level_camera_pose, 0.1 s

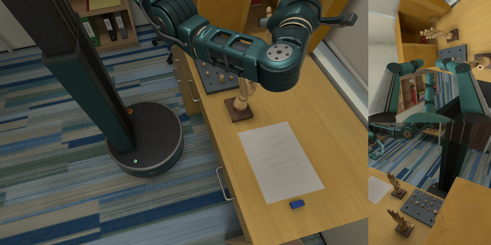R 236 333 469, 23 53 82, -45 80 -39, 30, tips 0 -24 152, 20 12 152, -20 12 152. Base. Camera 1512, -3 87 48, 100 3 0
R559583367523553582455580461030t500500500i500500500m500500500 B500500500

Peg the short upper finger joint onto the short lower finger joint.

R561594376517559579449574456031
